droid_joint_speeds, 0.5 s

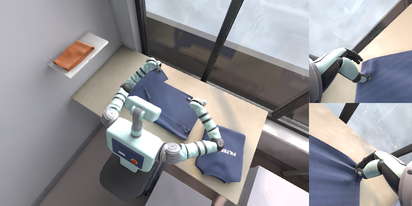R joints 73 68 -39 114 88 -122 121, 608 -270 28, 4 -2 -100, 89 -46 4, 0, tips 14 39 102, 18 45 104, 4 45 104. L joints 84 36 -22 64 60 -96 56, 776 213 29, 4 0 -100, -100 -5 -4, 48, tips 13 -9 104, 18 -69 105, 4 -70 105. Torso joints 88. Base. Camera -29 -250 1151, 38 25 -89, 50 -87 -3

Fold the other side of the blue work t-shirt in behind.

[0.00, 0.00, 0.00, 0.00, 0.00, 0.00, 0.00, 1.00, 0.000, 0.000, 0.000, 0.000, 0.000, 0.000, 0.000, 0.000, 0.000, -0.05, 0.02, 0.00, 0.05, -0.01, 0.02, 0.00, 0.41, 0.000, 0.000, 0.000, 0.000, 0.000, 0.000, 0.000, 0.000, 0.000, 0.000, 0.000, 0.000, 0.000]
